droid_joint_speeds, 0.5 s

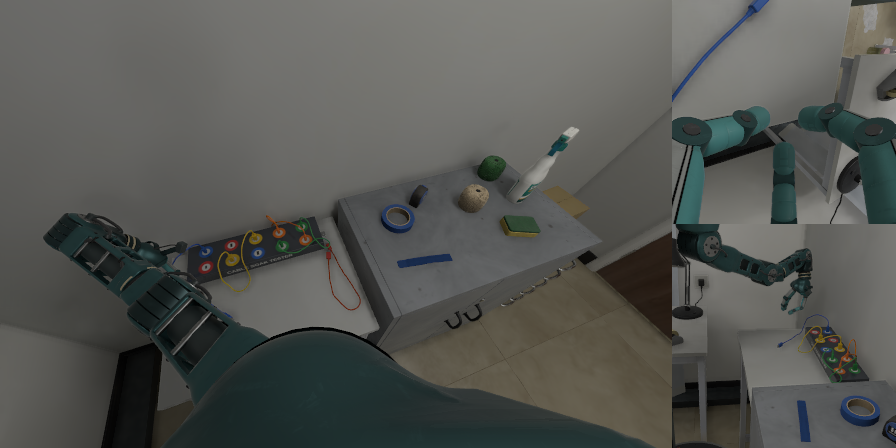R joints -46 58 45 -21 -111 -126, 417 355 137, -51 -13 -85, -81 39 43, 27, tips 0 -22 153, 19 11 152, -19 11 153. Torso joints 652. Base. Camera 103 -17 740, 59 -14 -79, -23 -97 0

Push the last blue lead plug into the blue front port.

[-0.07, -0.13, -0.30, -0.33, 0.27, -0.20, 0.82, 0.000, 0.000, 0.000, 0.000, 0.000, 0.000, 0.000, 0.000, 0.000, 0.000, 0.000, 0.000, 0.000]
